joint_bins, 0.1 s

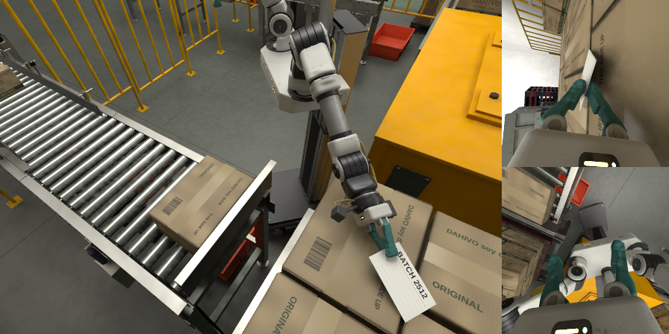R joints 19 23 86 65 155 -111 -122, 338 51 1524, 0 0 -100, 0 -100 0, 72. L joints 62 44 -28 87 14 -18 101, 106 831 1285, -8 95 -30, 6 -30 -95, 0. Torso joints 878. Camera 397 994 1836, -9 -63 -77, -98 19 -5

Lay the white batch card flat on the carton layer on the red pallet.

128 128 128 128 128 128 128 255 128 128 128 128 128 128 128 71 128
